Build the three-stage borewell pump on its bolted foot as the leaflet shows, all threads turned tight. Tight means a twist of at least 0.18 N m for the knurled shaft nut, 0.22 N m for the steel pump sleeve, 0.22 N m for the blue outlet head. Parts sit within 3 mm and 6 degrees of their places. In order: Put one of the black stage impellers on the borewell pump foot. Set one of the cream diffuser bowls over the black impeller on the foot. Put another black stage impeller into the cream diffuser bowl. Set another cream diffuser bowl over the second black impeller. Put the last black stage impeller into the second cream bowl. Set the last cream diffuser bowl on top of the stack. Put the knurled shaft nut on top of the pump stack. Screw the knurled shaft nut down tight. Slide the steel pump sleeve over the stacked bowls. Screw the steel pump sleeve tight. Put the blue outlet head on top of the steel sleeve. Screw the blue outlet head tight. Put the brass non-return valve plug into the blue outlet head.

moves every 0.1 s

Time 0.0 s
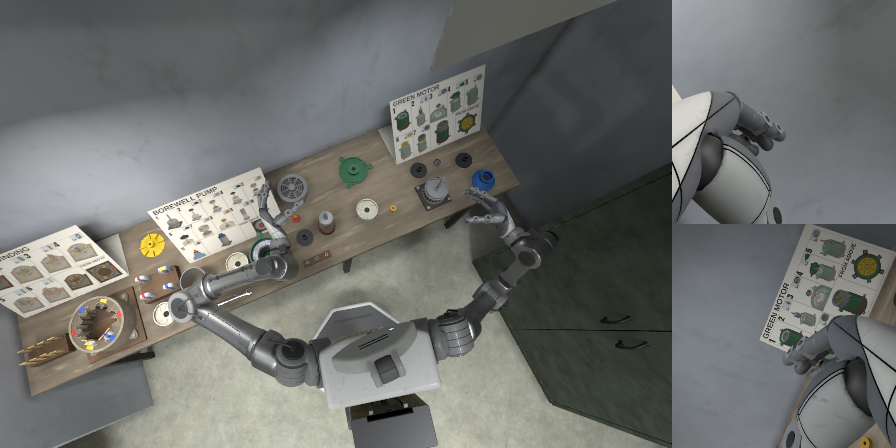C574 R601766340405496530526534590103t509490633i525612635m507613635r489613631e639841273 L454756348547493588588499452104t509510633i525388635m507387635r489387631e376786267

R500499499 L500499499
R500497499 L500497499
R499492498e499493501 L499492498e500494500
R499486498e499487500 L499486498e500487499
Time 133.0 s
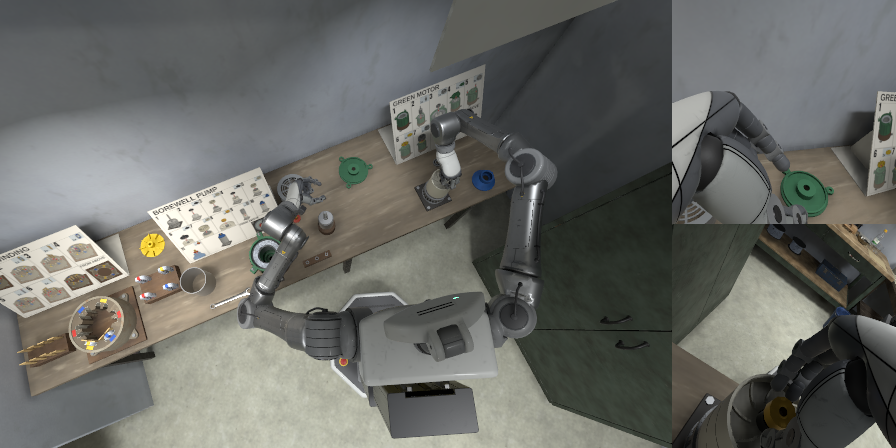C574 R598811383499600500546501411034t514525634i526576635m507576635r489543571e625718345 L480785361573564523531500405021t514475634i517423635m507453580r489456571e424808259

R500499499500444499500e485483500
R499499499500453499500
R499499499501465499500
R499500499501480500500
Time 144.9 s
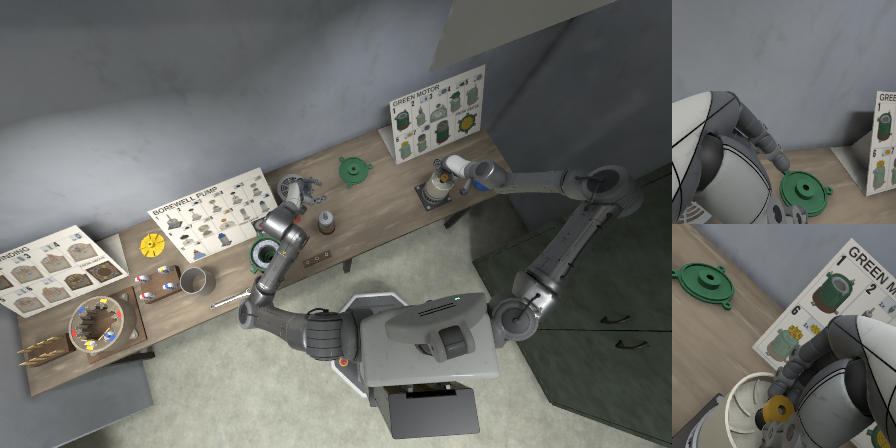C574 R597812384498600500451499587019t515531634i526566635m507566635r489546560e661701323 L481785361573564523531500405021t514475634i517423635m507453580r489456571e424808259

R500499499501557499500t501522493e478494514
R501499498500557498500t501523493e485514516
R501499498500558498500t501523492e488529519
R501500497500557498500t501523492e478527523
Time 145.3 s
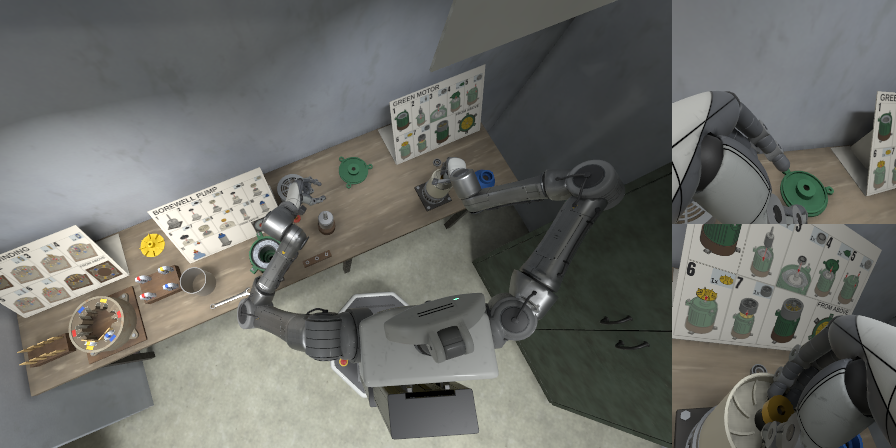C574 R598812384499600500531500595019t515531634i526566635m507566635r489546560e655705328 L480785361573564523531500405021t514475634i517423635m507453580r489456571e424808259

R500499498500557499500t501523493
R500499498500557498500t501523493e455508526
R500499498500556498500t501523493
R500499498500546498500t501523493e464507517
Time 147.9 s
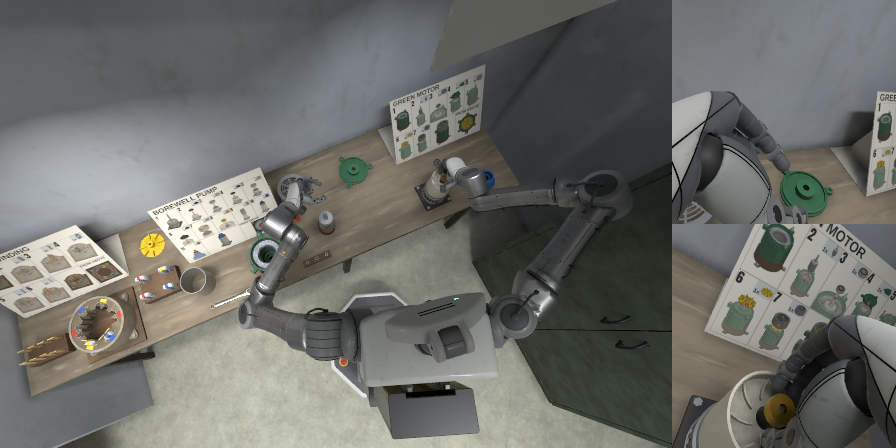C574 R597812383502600500479501598034t514525634i526576635m507576635r489543571e666710322 L480785361573564523531500405021t514475634i517423635m507453580r489456571e424808259

R501499499500442502500
R500499499500442502500
R500498500500443502500e471477516
R500496501500442502500e468491522
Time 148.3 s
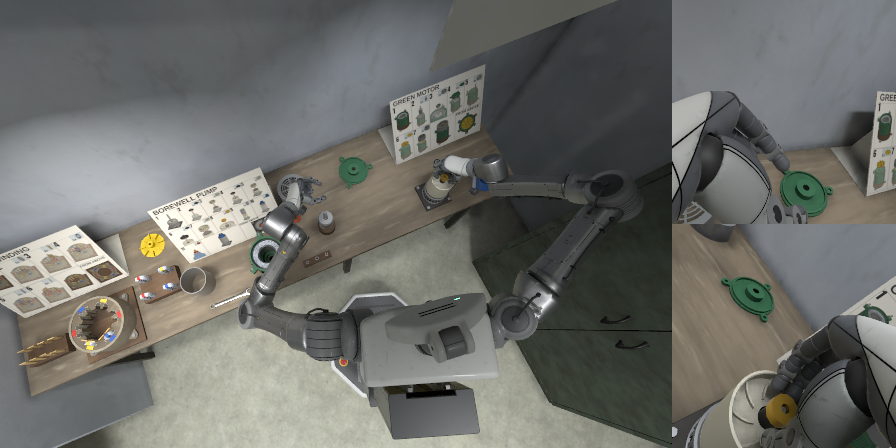C574 R597812383501600501414500551034t514525634i526576635m507576635r489543571e663704323 L480785361573564523531500405021t514475634i517423635m507453580r489456571e424808259

R501497499499442500500e475512523
R503500498499443499500e481530523
R504501498498442499500e481542524
R503500499498443499500e474543526
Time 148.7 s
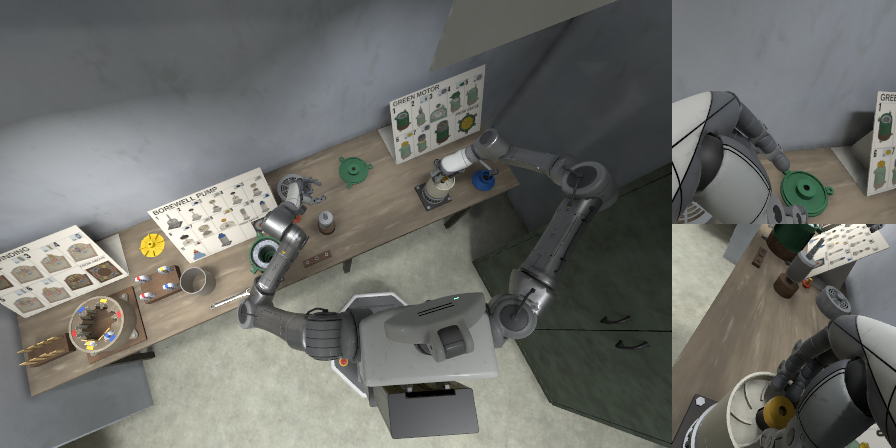C574 R598812383500600502404500471034t514525634i526576635m507576635r489543571e655713331 L480785361573564523531500405021t514475634i517423635m507453580r489456571e424808259

R502500500498443499500
R500499500499443499500e456525526
R499499499499442498500
R499499499499443498500
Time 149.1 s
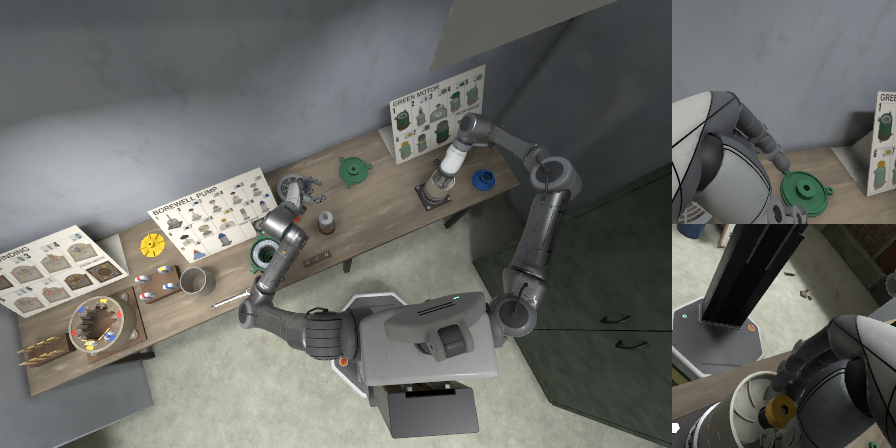C574 R598812383499600501456501410034t514525634i526576635m507576635r489543571e641722340 L480785361573564523531500405021t514475634i517423635m507453580r489456571e424808259

R499498499499443498500
R499498500500443498500
R500499499500442498500
R500499499500442498500
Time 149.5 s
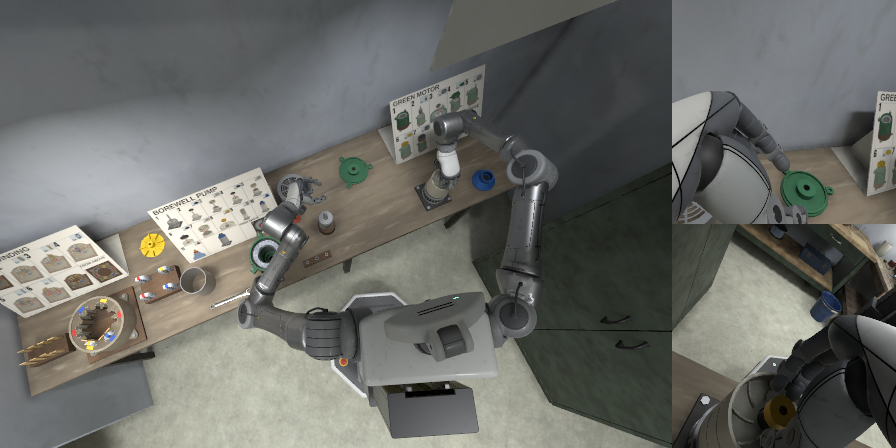C574 R598812383499600501536501407034t514525634i526576635m507576635r489543571e626720345 L480785361573564523531500405021t514475634i517423635m507453580r489456571e424808259

R500498499500442498500e474478502
R500498499500445499500e488481499
R499498499500454499500
R500499500500466499500
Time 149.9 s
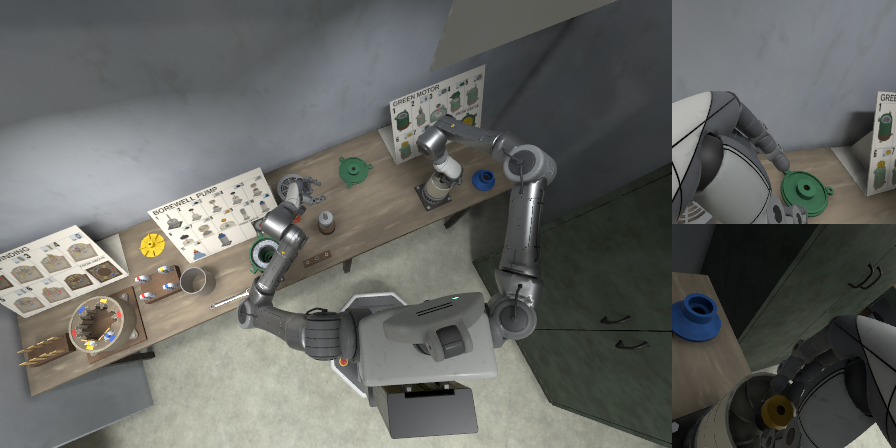C574 R598812383500600501590501457034t514525634i526576635m507576635r489543571e622711344 L480785361573564523531500405021t514475634i517423635m507453580r489456571e424808259

R501499500500481499500
hold
hold
Rt500501500i500499500m500498500
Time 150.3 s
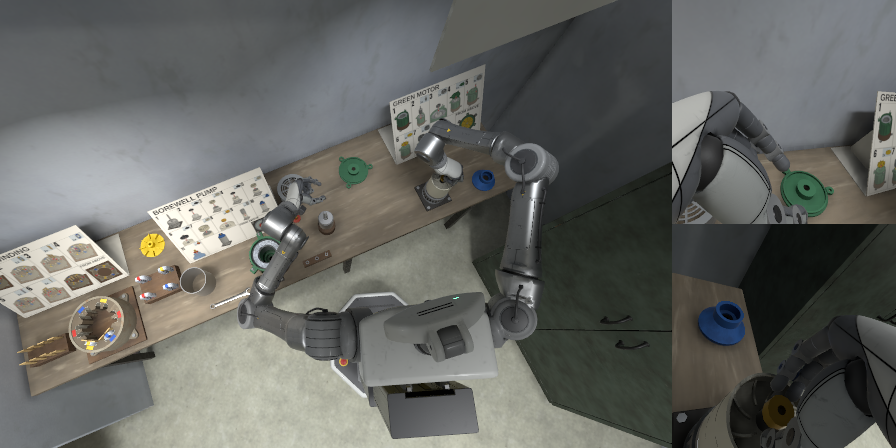C574 R598812383501600500596500473034t514525634i526576635m507576635r489543571e621709344 L480785361573564523531500405021t514475634i517423635m507453580r489456571e424808259

Rt501505500i500495500m500495500
Rm500495500
R501499498500501500500t501504500i500495500m500495500
Rt500499500i500495500m500495500
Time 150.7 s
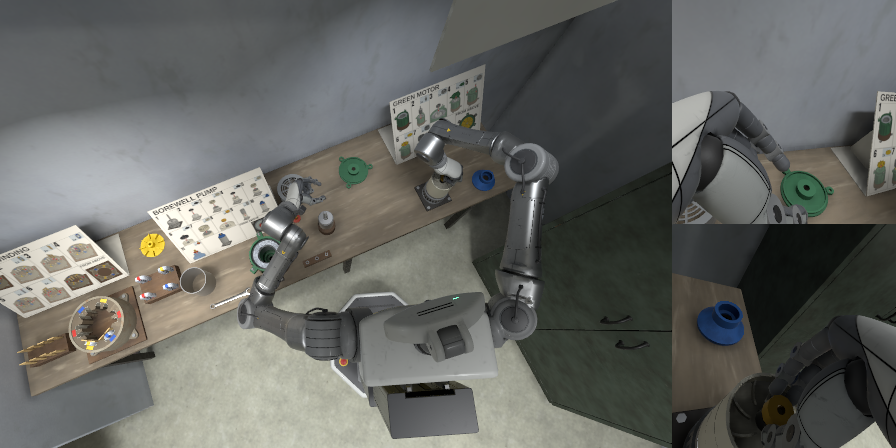C574 R598812383501600500596499472025t515529634i526570635m507570635r489543571e621709344 L480785361573564523531500405021t514475634i517423635m507453580r489456571e424808259

Ri500495500m500495500
Ri500495500m500495500
R501499499500503501500i500497500m500499500
R500499499500512501500t501509498i499497499m500496498r500500499
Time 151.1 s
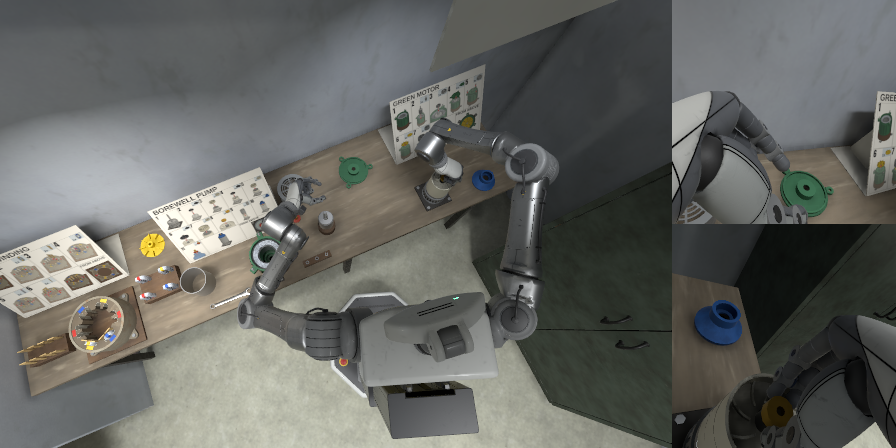C574 R598812383500600500595500468023t515527634i526567636m507567636r489543571e621709344 L480785361573564523531500405021t514475634i517423635m507453580r489456571e424808259

R500500499500524500500t502518495i498493497m500493496r500500497
R500500499500539500500t502524493i498489496m499489495
R501500499501550500500t502522493r500500497
R502500499501556501500t502521494i498488496m499489495r500500497
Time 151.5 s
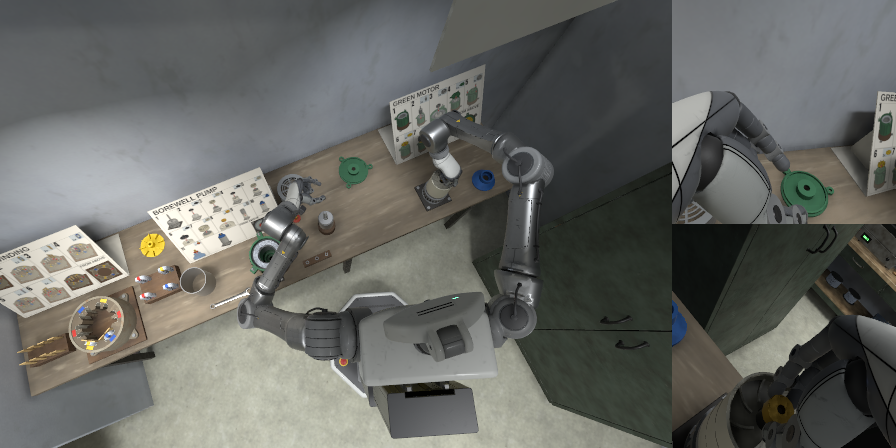C574 R598812383501600501561500421019t515531633i526566635m506566635r489543568e623717345 L480785361573564523531500405021t514475634i517423635m507453580r489456571e424808259

R502499498500557501500t501520494r500500497
R502500498500557501500t501520494r500500497
R502500499500557501500t501521494r500501497e529515493
R502499499501557501500t501521494r500501497
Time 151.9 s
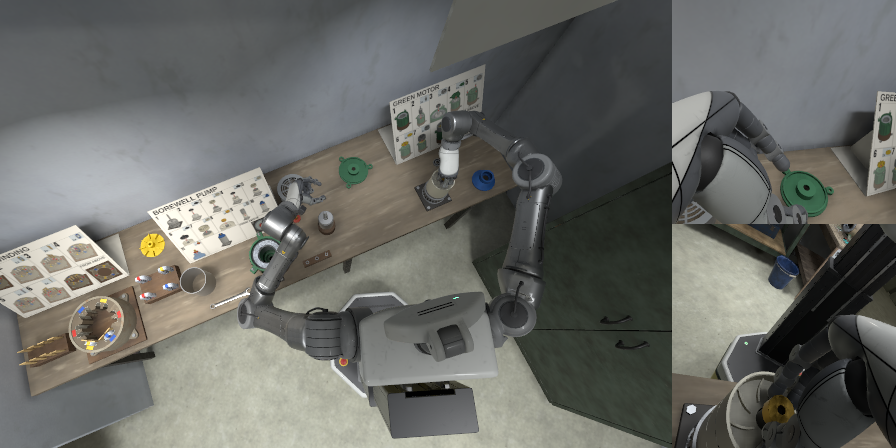C574 R598812383501600500484500401019t515531634i526566635m506566635r489544564e633725343 L480785361573564523531500405021t514475634i517423635m507453580r489456571e424808259

R502499498501557501500t501521494r500501497
R502500498501557501500t501521494r500501498
R502500498501558502500t501521493r500501498
R502499498501558502500t501521493r500501499e547493473
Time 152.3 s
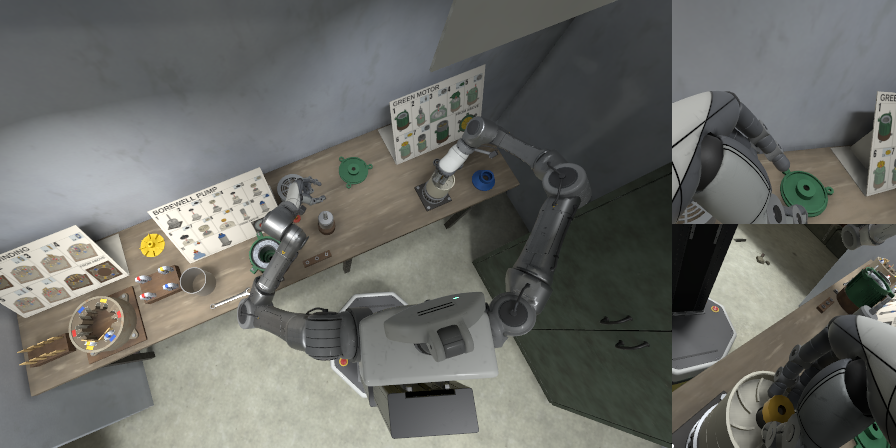C574 R597812383501600500417501445019t515531634i525566635m506566635r489545561e651724335 L480785361573564523531500405021t514475634i517423635m507453580r489456571e424808259

R502499498501558502500t500521493r500502499
R502499498501557501500t500521493
R502499498501557501500t500521494
R501499498501558501500t500520494
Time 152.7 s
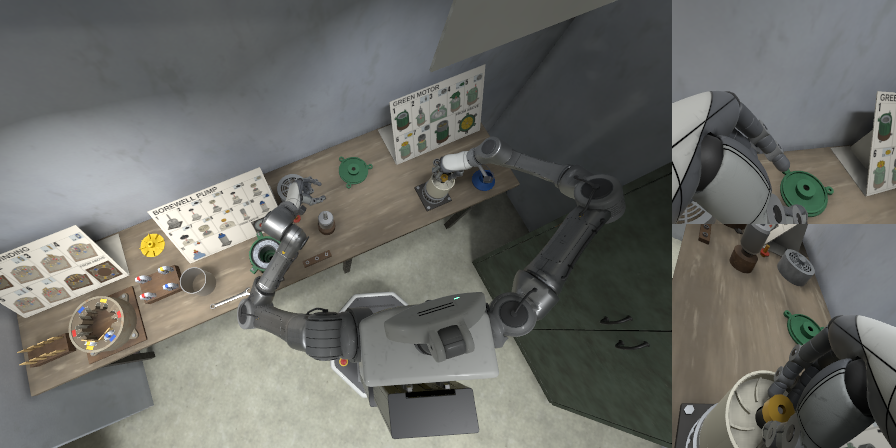C574 R598812383501600499403501523019t515531634i526567635m506566635r489547560e666718324 L480785361573564523531500405021t514475634i517423635m507453580r489456571e424808259

R501500497501557501500t500520494
R500500497502552501500t500520494
R499499497502548501500t499520494e468456510
R499498498501548501500t499520493m501489496e466466512
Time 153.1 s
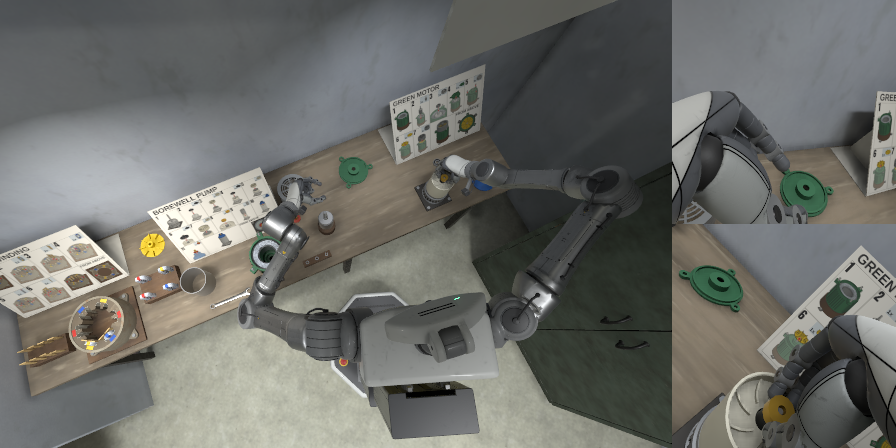C574 R597812384499600500444499583019t515531634i525566635m506566635r489547560e662702323 L480785361573564523531500405021t514475634i517423635m507453580r489456571e424808259

R500498499501552500500t499521493e472483513
R501499498500555498500t499522493i499490497m500491497e479501515
R501499497500556498500t499523493e486518517
R500500497500556498500t499523493m499491496e487532520
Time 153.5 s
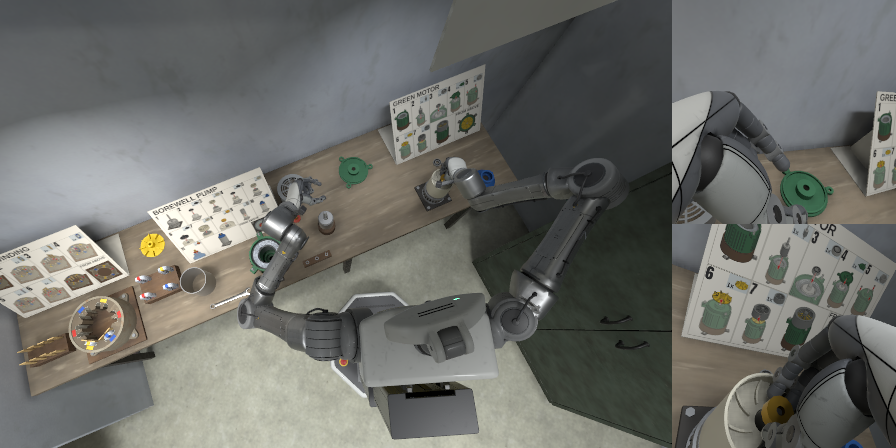C574 R598812384498600501519500598019t515530634i526565635m506566635r489547560e654701328 L480785361573564523531500405021t514475634i517423635m507453580r489456571e424808259

R500500497500557498500t499522493e480533523
R500500497500557498500t499522493
R500500498500557498500t499522493
R500499498500552498500t499522493e461509520
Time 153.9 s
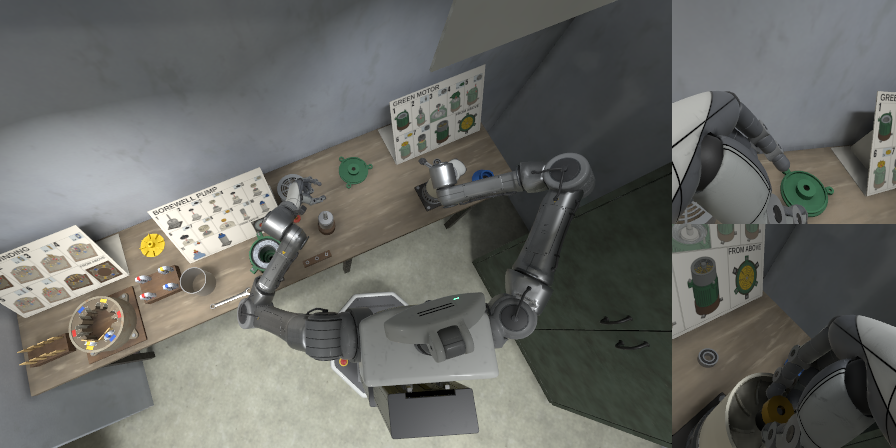C574 R598812384499600501585500553019t515530634i526565635m506566635r489547560e645710337 L480785361573564523531500405021t514475634i517423635m507453580r489456571e424808259

R500499498499542499500t499522493
R500499498499527499500t499522493
R500499498500513499500t499521493
Rt499521493
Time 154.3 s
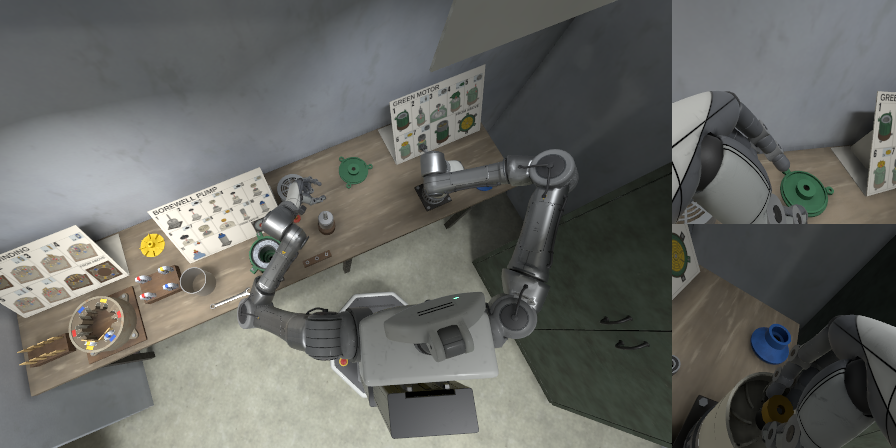C574 R598812383500600501597500522019t515531634i527566635m506566635r489547560e637712340 L480785361573564523531500405021t514475634i517423635m507453580r489456571e424808259

Rt499521493
Rt498521493
Rt499512497i498494498m500494498
Rt500501500i500499500m500499500
Rt500499500i500501500m500501500
R500500499500499500500t500499500
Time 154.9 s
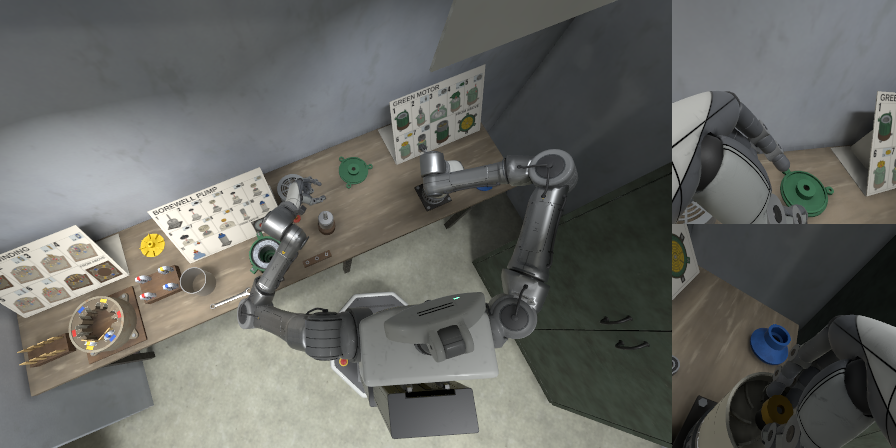C574 R598812383501600501597499523022t515529634i527568636m506568636r489547560e636712341 L480785361573564523531500405021t514475634i517423635m507453580r489456571e424808259

Rt500499500
Rt500499500i500501500m500501500
R501499499500495500500t499496500i500504500m500504500
R501499499500484500500t499495500i500509499m500509499r500498505
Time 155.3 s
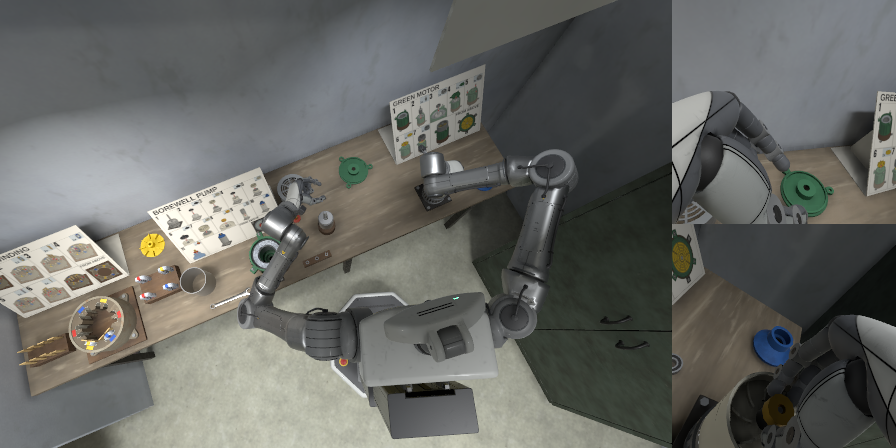C574 R598812383501600501596499528027t515527634i527570636m506570636r489547560e637712340 L480785361573564523531500405021t514475634i517423635m507453580r489456571e424808259

R501499499500470500500i499508499e514494493
R501499499500456501500t500499500i499504500m500504500r500499506
R501499498500448501500t500501500r500499506
R501500497500444501500r500499505e543497477
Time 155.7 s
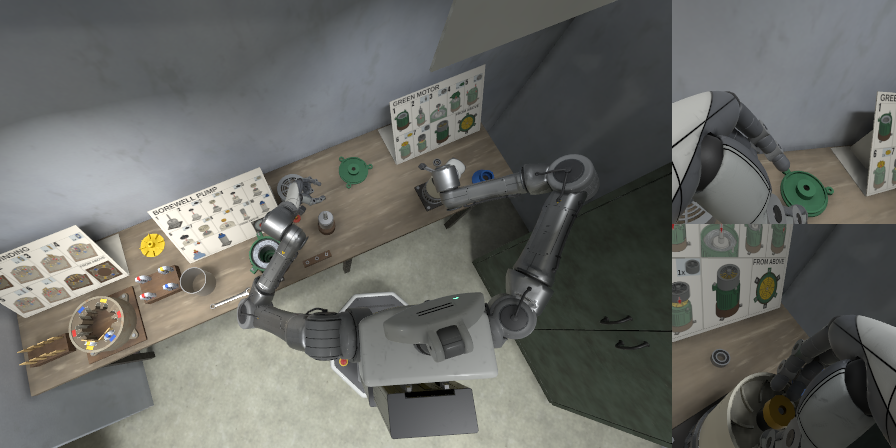C574 R597812384501600500561499580035t514525634i526576636m506576635r489544568e647710335 L480785361573564523531500405021t514475634i517423635m507453580r489456571e424808259

R501500497500443501500r500499504
R501499498500443501500e550509469
R502499498500443501500
R502499498501443501500
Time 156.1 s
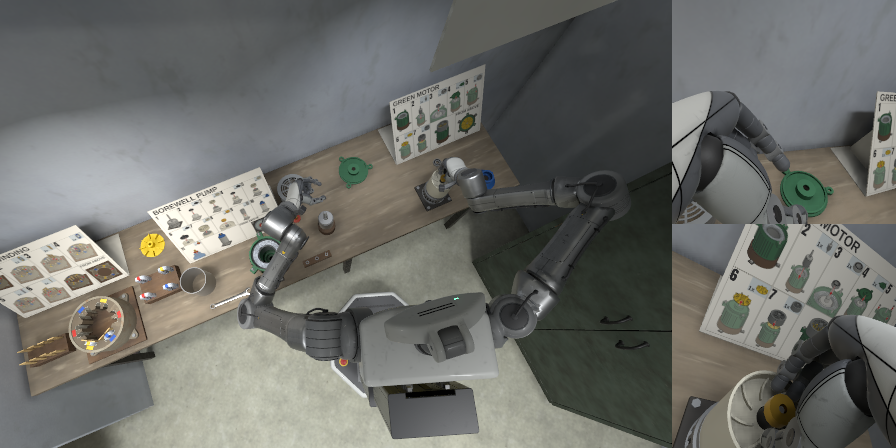C574 R597812383502600500483500599034t514525634i526576636m506576635r489544571e664711324 L480785361573564523531500405021t514475634i517423635m507453580r489456571e424808259

R501499498500443501500e517492483
R501499498500444501500
R501498500500444502500
R501498500499444502500e473484517
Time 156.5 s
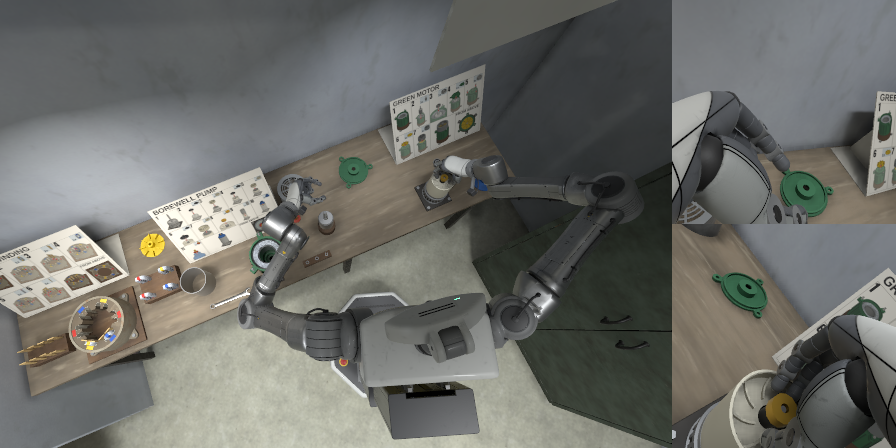C574 R597812383501600501417500556034t514525634i526576636m506576635r489544571e666706321 L480785361573564523531500405021t514475634i517423635m507453580r489456571e424808259

R500497500499443501500e472498522
R502499499499444500500e479518522
R502500499499444500500e483534522
R503500499498443499500e479541524
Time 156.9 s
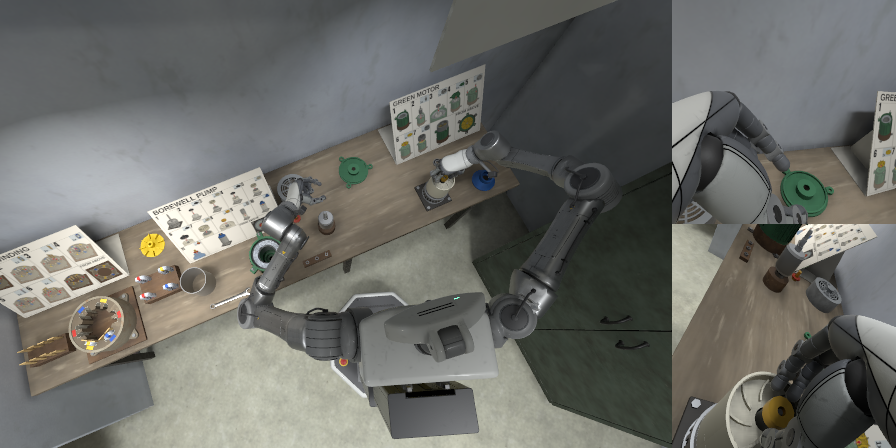C574 R598812383500600502402500479034t514525634i526576636m506576635r489544571e658710329 L480785361573564523531500405021t514475634i517423635m507453580r489456571e424808259

R503500499498444498500
R501500499499444499500e462531527
R499499499499444499500
R500499499499444498500
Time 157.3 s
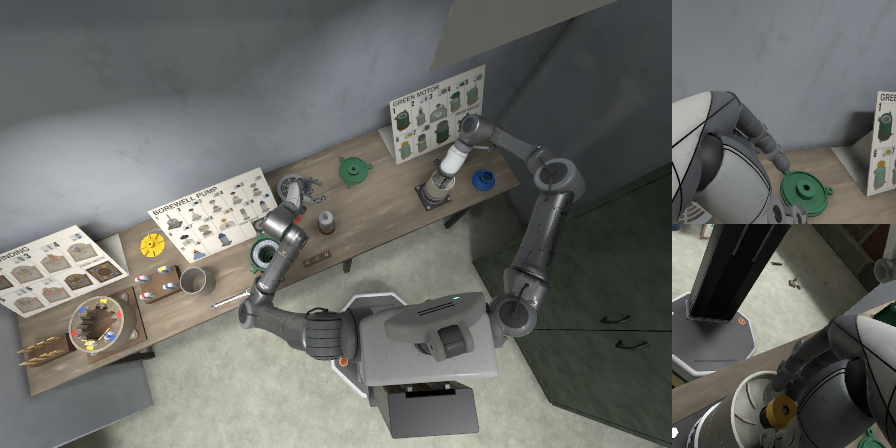C574 R598812383499600502448501415034t514525634i526576636m506576635r489544571e646722338 L480785361573564523531500405021t514475634i517423635m507453580r489456571e424808259

R499498500499444498500
R499499499499444498500
R499498499499444498500e457493511
R500498499500444498500
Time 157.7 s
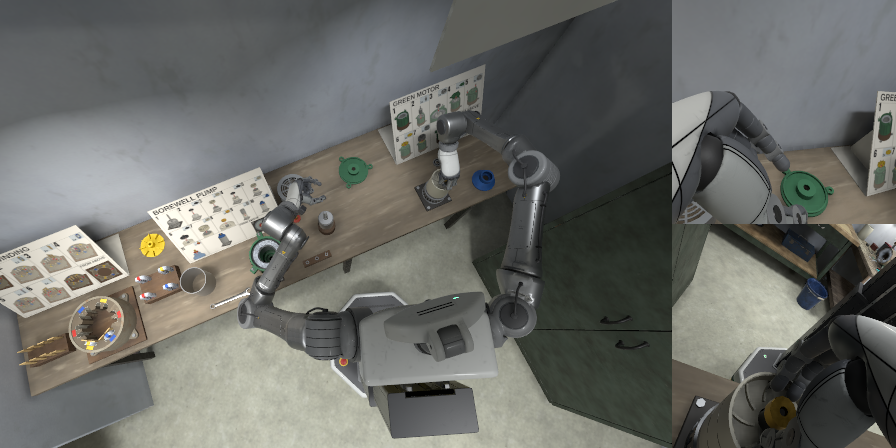C574 R598812383499600501525501403034t514525634i526576636m506576635r489544571e629721344 L480785361573564523531500405021t514475634i517423635m507453580r489456571e424808259

R500498500500443499500
R500499499500443499500
R500499499500449498500e489487500
R500498499500459498500
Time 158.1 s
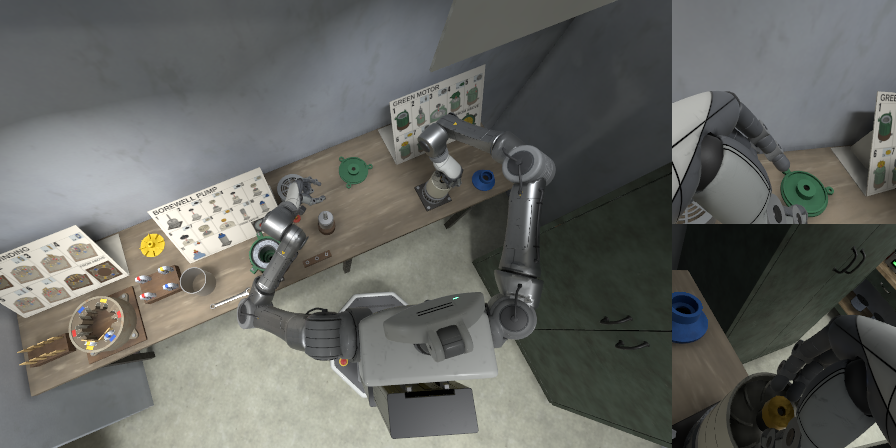C574 R598812383500600500585500447034t514525634i526576636m506576635r489544571e622713345 L480785361573564523531500405021t514475634i517423635m507453580r489456571e424808259

R500499500500473499500
R500499500500487500500
R500499499
hold
hold
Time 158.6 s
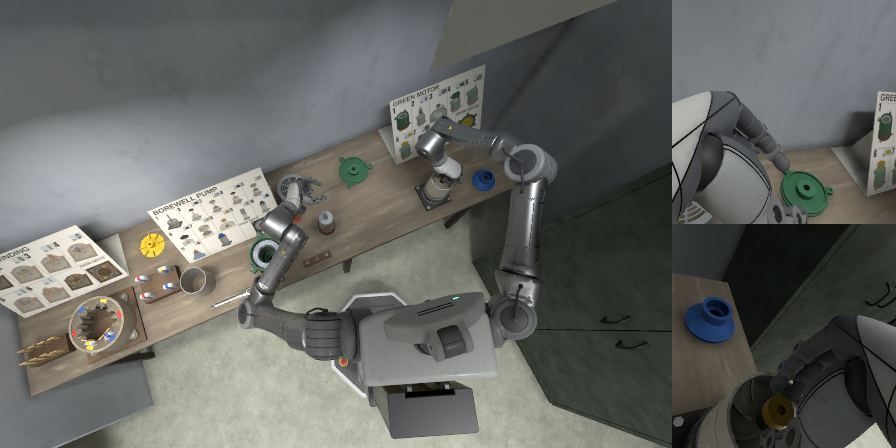C574 R598812383500600500593500462034t514525634i526576636m506576635r489544571e622711344 L480785361573564523531500405021t514475634i517423635m507453580r489456571e424808259

Rt500502500i500496500m500497500
Rt501504500i500494500m500495500
Rm500495500
R501499499500501500500t501504500i500494500m500495500
Rt500499500i500494500m500495500
